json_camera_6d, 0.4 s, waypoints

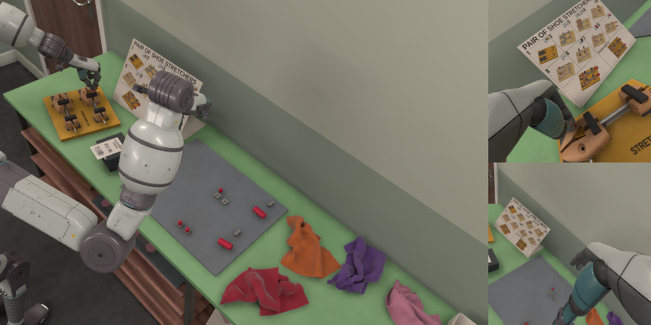R -164 -101 1205, -12 66 74, 46 -62 63, 119, tips 21 -14 152, 30 130 154, 6 130 155. L -680 -346 1855, -8 64 76, -89 31 -34, 0, tips 20 -52 153, 25 -65 155, 9 -55 82. Base. Camera 1303, 13 -66 -74
{"right": {"position": [-0.164, -0.101, 1.205], "rotation": [-0.881, -0.417, 0.224, 0.457, -0.625, 0.633], "gripper": 0.119, "thumb": [0.021, -0.014, 0.152], "index": [0.030, 0.130, 0.154], "middle": [0.006, 0.130, 0.155]}, "left": {"position": [-0.680, -0.346, 1.855], "rotation": [0.454, 0.704, -0.546, -0.888, 0.306, -0.344], "gripper": 0.000, "thumb": [0.020, -0.052, 0.153], "index": [0.025, -0.065, 0.155], "middle": [0.009, -0.055, 0.082]}, "base": [0.000, 0.000, 0.000]}

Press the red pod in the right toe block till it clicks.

{"right": {"position": [-0.161, -0.103, 1.209], "rotation": [-0.881, -0.417, 0.224, 0.457, -0.623, 0.635], "gripper": 0.119, "thumb": [0.021, -0.014, 0.152], "index": [0.030, 0.130, 0.154], "middle": [0.006, 0.130, 0.155]}, "left": {"position": [-0.683, -0.337, 1.867], "rotation": [0.453, 0.703, -0.548, -0.887, 0.296, -0.354], "gripper": 0.000, "thumb": [0.024, -0.073, 0.144], "index": [0.029, -0.043, 0.146], "middle": [0.009, -0.056, 0.080]}, "base": [0.000, 0.000, 0.000]}
